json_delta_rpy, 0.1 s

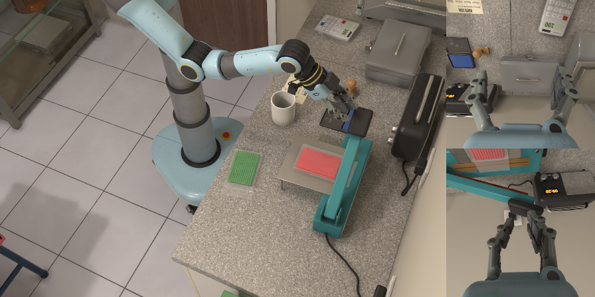R 710 -225 271, 65 9 -75, -5 100 7, 26. L 614 242 255, 0 0 -100, 0 100 0, 104. Camera 870 -1056 1298, -33 47 -82, 89 44 -10

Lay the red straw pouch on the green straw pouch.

{"right": {"position": {"x": -12.3, "y": -10.5, "z": -19.3}, "rotation": {"roll": 0.6, "pitch": 0.3, "yaw": 0.0}, "grip": 0.63}, "left": {"position": {"x": -0.3, "y": 0.0, "z": 0.1}}}
